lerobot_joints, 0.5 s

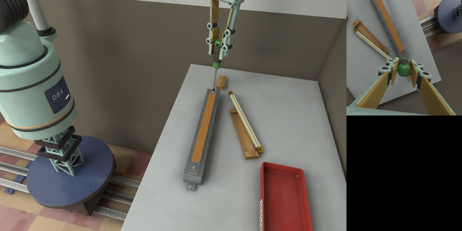R joints -8 31 104 -1 45 -49, 765 102 219, 1 -1 -100, -84 54 -1, 32. Torso joints 147. Camera 815 -641 600, -20 70 -68, 96 27 -1
{"j1.pos": -8.1, "j2.pos": 31.2, "j3.pos": 103.7, "j4.pos": -0.6, "j5.pos": 44.8, "j6.pos": -49.0, "grip.pos": 18, "t1.pos": 147.0}

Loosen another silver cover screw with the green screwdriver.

{"j1.pos": -7.8, "j2.pos": 31.3, "j3.pos": 103.9, "j4.pos": -0.1, "j5.pos": 44.9, "j6.pos": -96.6, "grip.pos": 0, "t1.pos": 146.9}
